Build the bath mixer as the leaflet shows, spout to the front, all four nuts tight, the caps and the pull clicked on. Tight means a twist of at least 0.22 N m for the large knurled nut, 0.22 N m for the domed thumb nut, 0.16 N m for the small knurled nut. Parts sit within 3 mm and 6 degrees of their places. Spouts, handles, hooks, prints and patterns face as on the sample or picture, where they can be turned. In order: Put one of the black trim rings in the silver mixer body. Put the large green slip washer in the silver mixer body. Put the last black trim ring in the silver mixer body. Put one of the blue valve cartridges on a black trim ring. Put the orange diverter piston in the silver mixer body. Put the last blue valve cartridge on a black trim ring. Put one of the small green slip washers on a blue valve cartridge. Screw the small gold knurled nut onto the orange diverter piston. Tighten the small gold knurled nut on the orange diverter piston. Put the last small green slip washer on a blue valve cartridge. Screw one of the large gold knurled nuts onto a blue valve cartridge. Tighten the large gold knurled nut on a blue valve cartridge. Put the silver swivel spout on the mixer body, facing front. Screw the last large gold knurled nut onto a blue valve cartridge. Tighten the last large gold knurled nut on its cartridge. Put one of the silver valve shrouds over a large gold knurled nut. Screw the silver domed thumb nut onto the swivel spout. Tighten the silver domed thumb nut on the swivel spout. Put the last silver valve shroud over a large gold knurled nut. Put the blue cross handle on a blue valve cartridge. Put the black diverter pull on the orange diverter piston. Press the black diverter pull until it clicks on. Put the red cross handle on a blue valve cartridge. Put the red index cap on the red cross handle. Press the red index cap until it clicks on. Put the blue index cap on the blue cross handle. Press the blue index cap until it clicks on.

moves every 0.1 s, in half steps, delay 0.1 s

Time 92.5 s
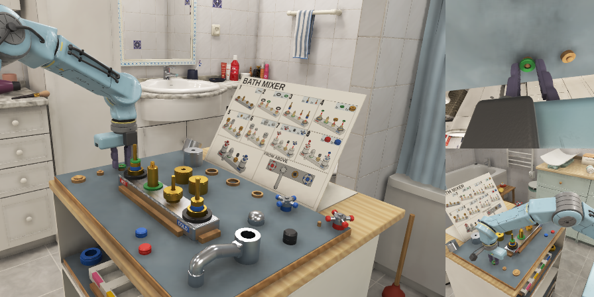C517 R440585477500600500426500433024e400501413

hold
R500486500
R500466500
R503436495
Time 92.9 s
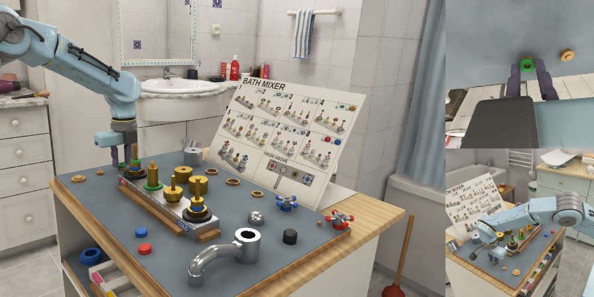C517 R440583477500600500426500433023e400500413

R508412491500496500500
R515402479500488500500
R524406468500482500500
R537420449500472500500
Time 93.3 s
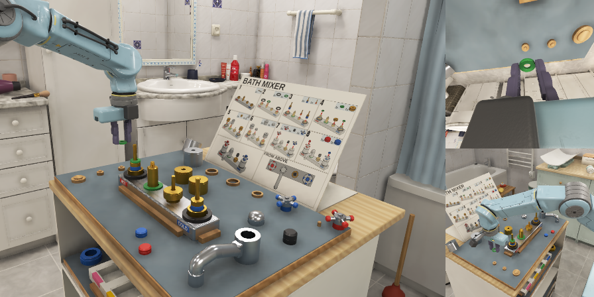C517 R442564474500600500430500428023e401493407

R549444433500464500500
R558470420500458500500
R562488413500454500500
R562498413498454501500
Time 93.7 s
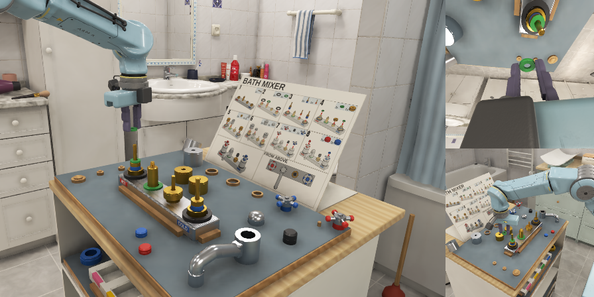C517 R454553458501600501453501412023e406482396

R564500412498452501500
R564500412500452500500
R564502412500452500500
R564502412500452500500
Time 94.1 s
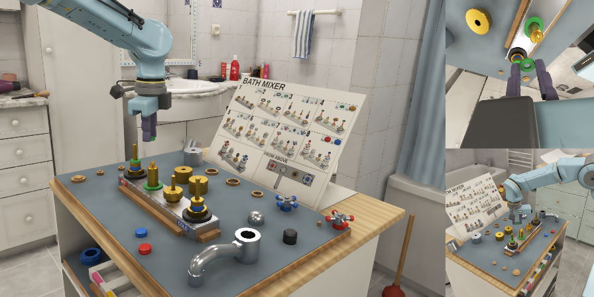C517 R469553437500600500493500400023e416474381

R564500412500454500500
R562500413499454498500
R560502415499454498500
R556502423500456500500
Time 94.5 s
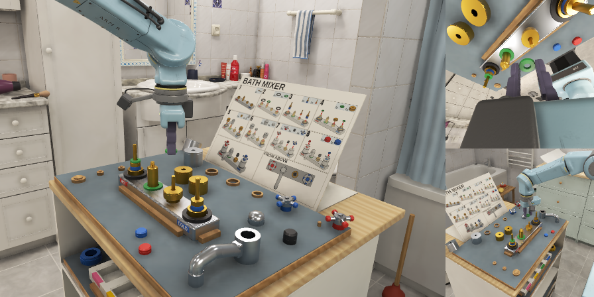C517 R481553420500600500523500403023e421471373

R550504431498462501500
R540504446500470500500
R530506460500478500500
R519508473500486500500
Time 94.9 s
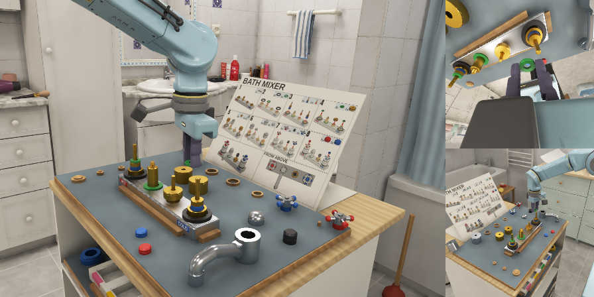C517 R491554406500600500548500412023e427470366

R512508484500492500500
R504504493499496498500
hold
hold
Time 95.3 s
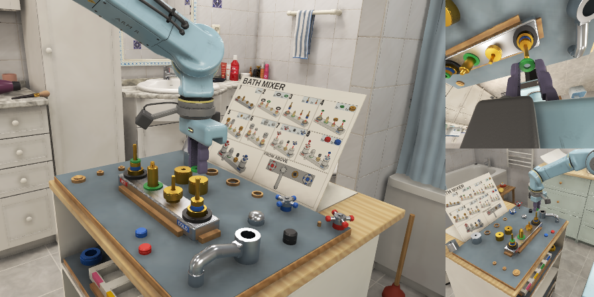C517 R493555403500600500553500415023e429470365

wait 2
R500504500
R502510499
R502516499
R500522500
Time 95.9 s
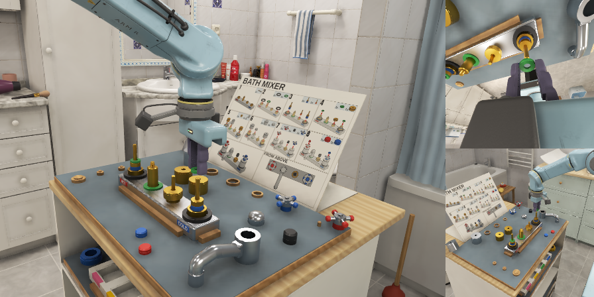C517 R493556403501600500553500415023e429471365

R500532500
R500542500
R500542500
R500536500
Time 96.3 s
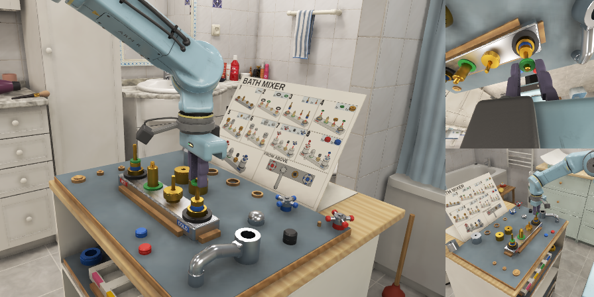C517 R493563403500600500553500415023e431472367

R500528500
R500518500
R500510500
hold
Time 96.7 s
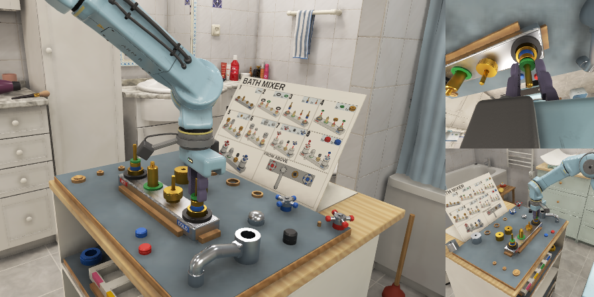C517 R493570403501600500553500415023e433474368

hold
R500500500500500500511
hold
R500500500500502500500
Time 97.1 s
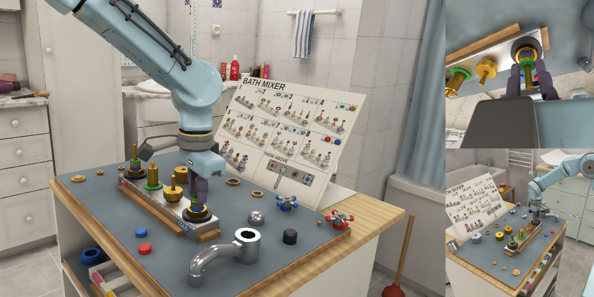C517 R493570403501600500553500415032e433474369

hold
hold
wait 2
R499492502
R497486505500496500500
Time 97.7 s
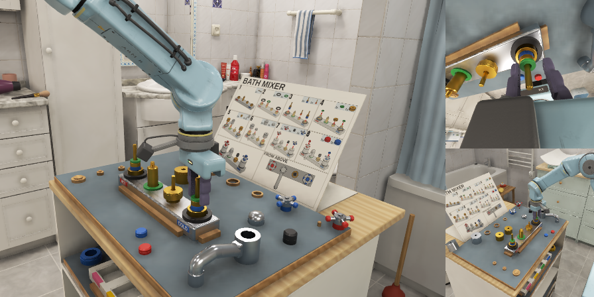C517 R493570403501600500552500415035e433474369

R496486516500486500500
R495492526500474500525
R494498537500462500500
R493502546501452502500
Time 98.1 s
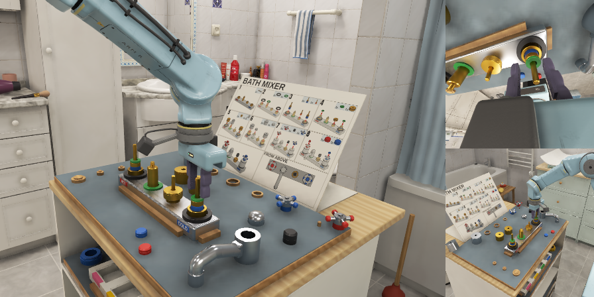C517 R492567407501600500564500423039e433475369

R492508557500442500500
R490510564500434500500
R487510569500430500500
R489512568500430500500
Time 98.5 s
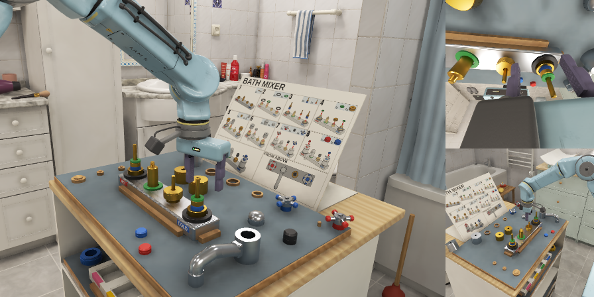C517 R491569418500600500588500453060e436478372

R488512566500432500500
R489512562502438499500
R490510551502446499500
R492512544500452500500
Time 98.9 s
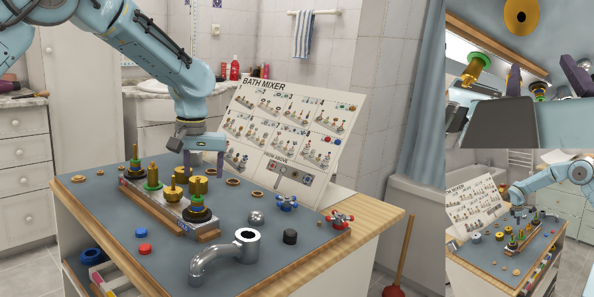C517 R488571432500600500600500503060e439483378

R494512537500462500500
R496510528500470500500
R496510520500480500500
R498508509500490500500
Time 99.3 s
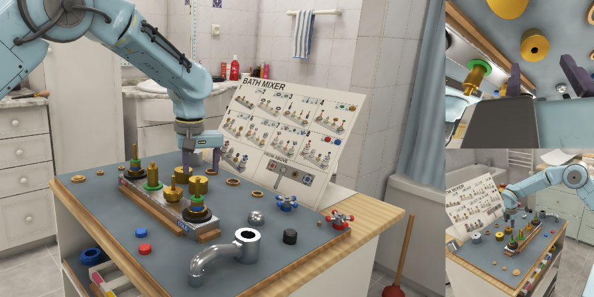C517 R487574441500600500594500535060e442488382

R499504504
hold
hold
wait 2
R500506500
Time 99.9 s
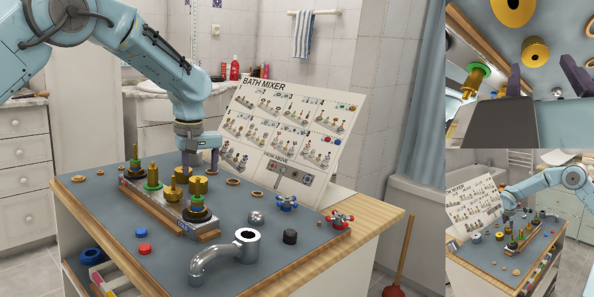C517 R487575442500600500593500537060e442489383

R500512500
R500518500
R500522500
R502528499e501510510
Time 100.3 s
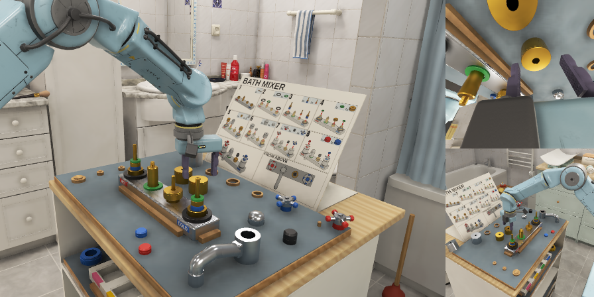C517 R487578442500600500593500537060e443490383

R502530499
R502524501502498499500
R502516501502498499460
R502508501500500500460
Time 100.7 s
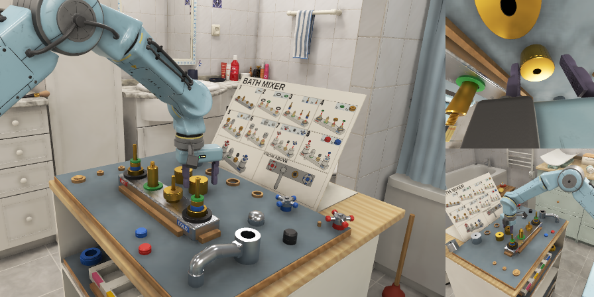C517 R487583442500600500592500538060e444492385

R500502500500502500460
R500500500500502500460
R500500500500500500490
R500500500500500500490
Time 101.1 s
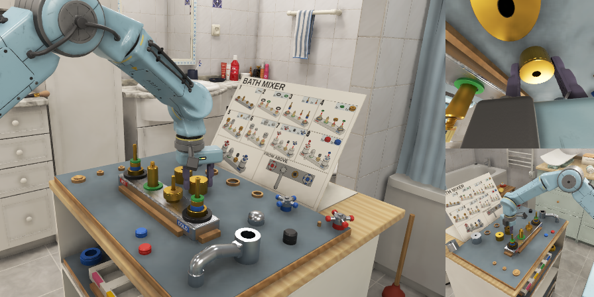C517 R487584442500600500593500537046e444492385

R500500500500500500490
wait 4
R500486500
R501470498500498500500
R502450487500488500500
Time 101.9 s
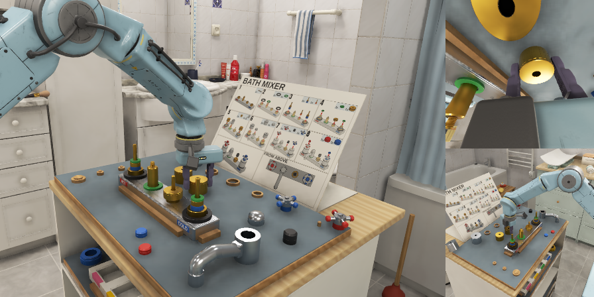C517 R487583442500600500593500537046e444492385

R505438474500478500500
R508434458500466500500
R511444445500454500500
R513454431500442500500
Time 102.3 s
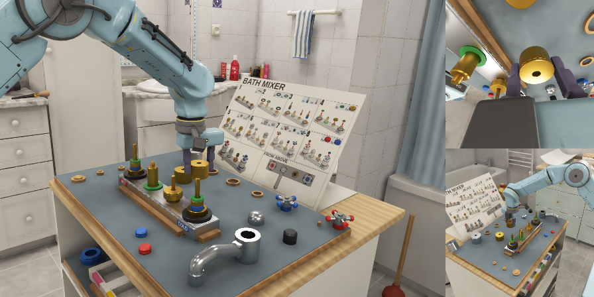C517 R488571437500600500585500552046e442485378

R513458419500432500500
R515462416500430500500
R517464416500428500500
R516466420500432500500
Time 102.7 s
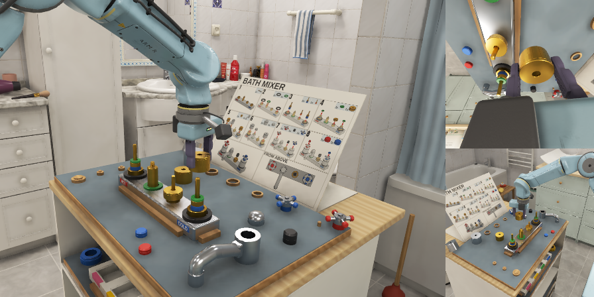C517 R492560418501600500546499589046e441476360

R515468423500434500500
R513474431500442500500
R512480442498450501500
R510486455498462501500
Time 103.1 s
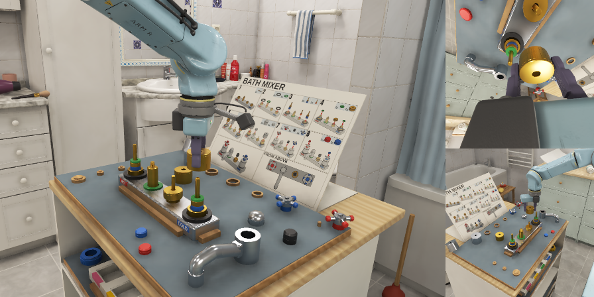C517 R494555403501600501505499600046e440472350

R508490464500470500500
R503496476501480502500
R502502485501488502500
R503502495500494500500
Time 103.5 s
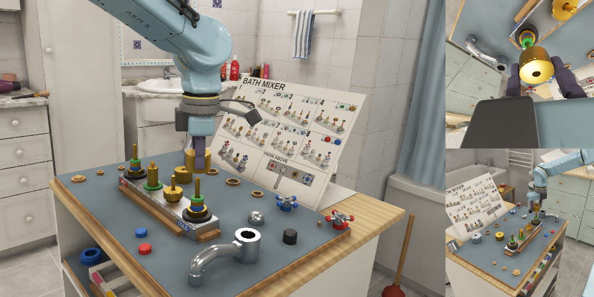C517 R496552395500600500481500598046e439470345

hold
R500500500
hold
hold
hold
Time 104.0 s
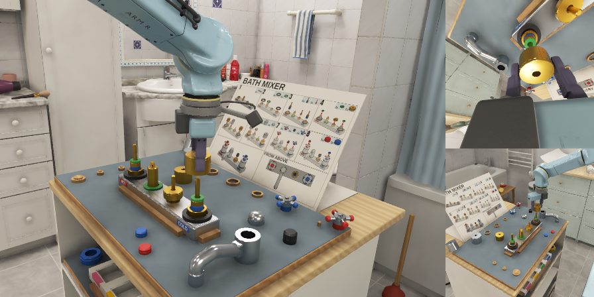C517 R496553394500600500479500598046e439470345

R500502500
R500508500
R500514500
R500520500
R498532501
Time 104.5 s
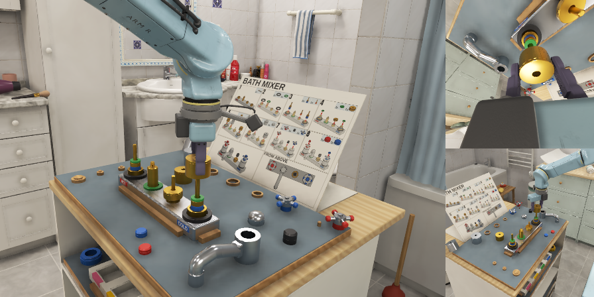C517 R496556394500600500479500598046e440471345

R500540500
R500544500
R500546500
R500544500
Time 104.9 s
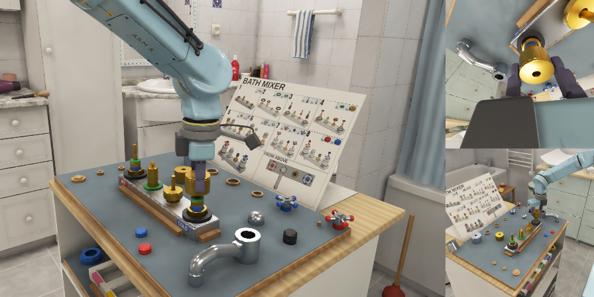C517 R496564394500600500479500598046e443473346

R500538500
R498528501
R500518500
hold
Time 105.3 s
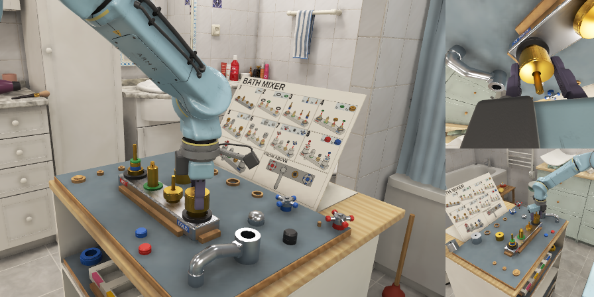C517 R496572394500600500479500598046e447475347

R500502500
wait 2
R496502499500522500500
R491500498500546500500
R485500500500570500500
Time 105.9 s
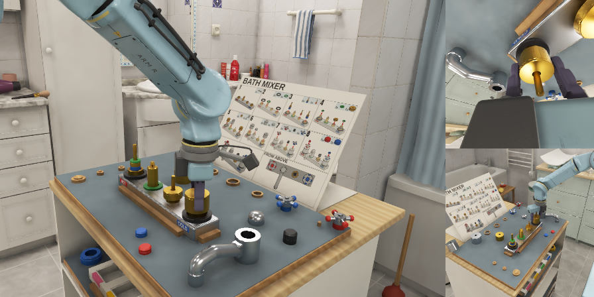C517 R496572394500600500485500599046e446475348

R482500503500588500500
R481500508500600500500
R483500511500602500500
R486500515500606500500
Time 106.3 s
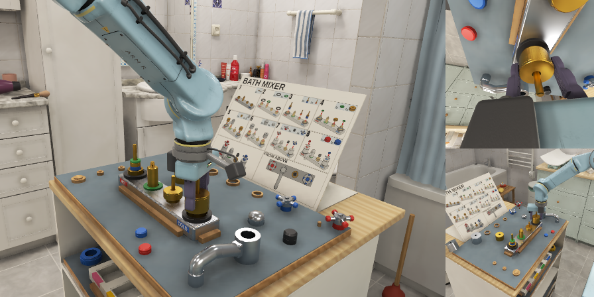C517 R492572395500600500546500589046e442473352

R488500516500606500500
R493500519500606500500
R496500520500610500500
R500500521500610500500
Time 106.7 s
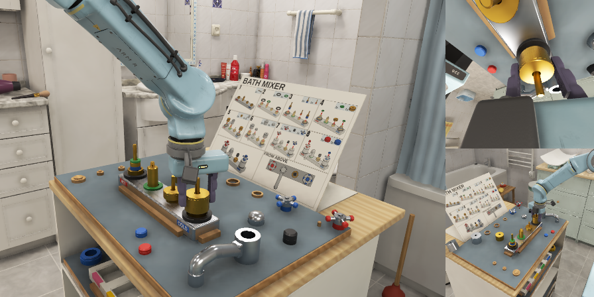C517 R489572399500600500596500528046e437472359

R504500522500612500500
R510500520500610500500e486510544
R513500517500610500500
R517500514500610500500
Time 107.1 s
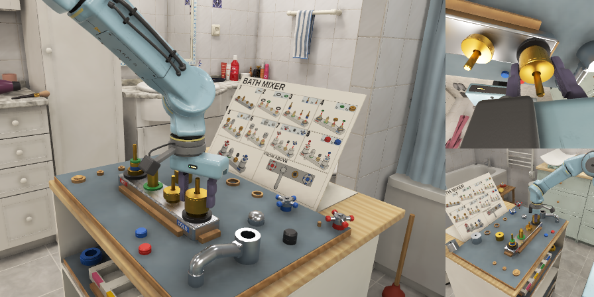C517 R490572403500600500586500449046e434474367

R520500511500610500500
R521500506500610500500
R521500502500612500500
R522500498500612500500
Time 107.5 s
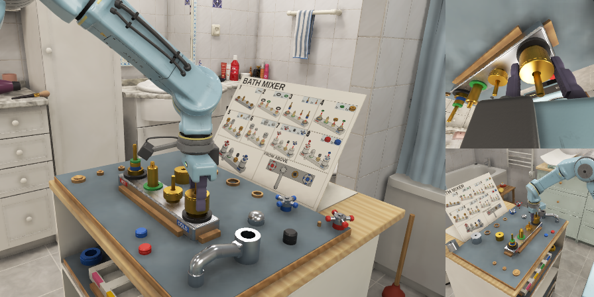C517 R494572406500600500519500402046e432477375

R521500494500610500500
R519500488500610500500
R516500485500610500500
R513500481500610500500
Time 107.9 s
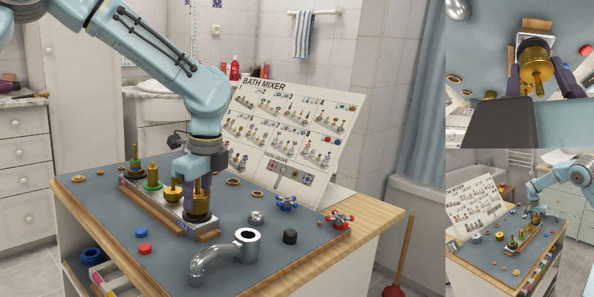C517 R498573405500600500440500420046e430481382

R509500481500610500500e486520538
R504500478500612500500
R500500479500608500500
R496500478500608500500
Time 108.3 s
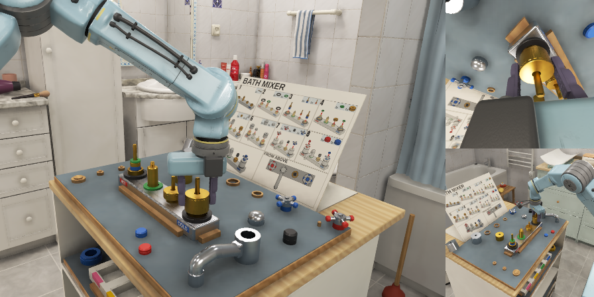C517 R500573400500600500400500492046e428485390

R492500479500608500500
R489500483500610500500
R485500484500610500500
R482500489500606500500
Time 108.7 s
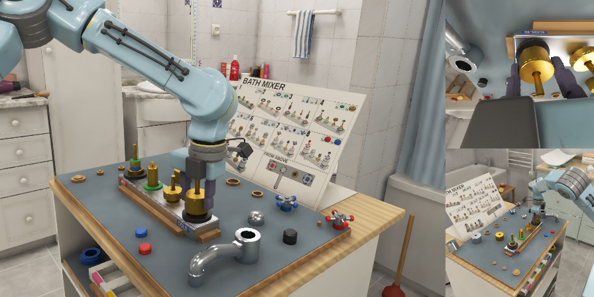C517 R498573396500600499434501575046e422491400

R481500493500602500500
R484500496500582500500
R489502499500560500512
R494502500500536500500
